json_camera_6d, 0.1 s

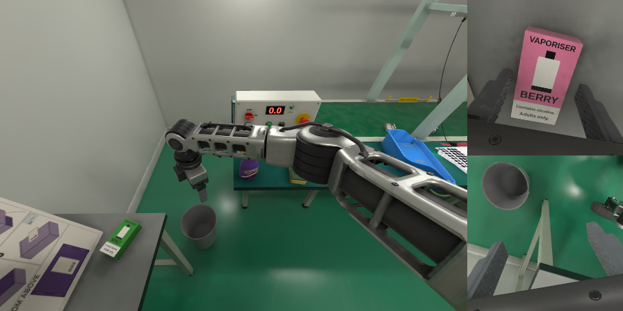R -118 102 539, 0 71 71, 56 59 -59, 87. L -705 321 422, 0 70 71, -95 -22 22, 69. Base. Head 0 45. Camera 562, 0 -71 -71
{"right": {"position": [-0.118, 0.102, 0.539], "rotation": [0.831, -0.393, 0.393, 0.556, 0.589, -0.587], "gripper": 0.087}, "left": {"position": [-0.705, 0.321, 0.422], "rotation": [-0.308, 0.676, -0.669, -0.951, -0.216, 0.220], "gripper": 0.069}, "base": [0.000, 0.000, 0.000], "head": [0.001, 0.784]}

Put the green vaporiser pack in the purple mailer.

{"right": {"position": [-0.118, 0.102, 0.539], "rotation": [0.831, -0.393, 0.393, 0.556, 0.589, -0.587], "gripper": 0.087}, "left": {"position": [-0.705, 0.331, 0.432], "rotation": [-0.308, 0.675, -0.671, -0.951, -0.221, 0.214], "gripper": 0.069}, "base": [0.000, 0.000, 0.000], "head": [0.001, 0.784]}
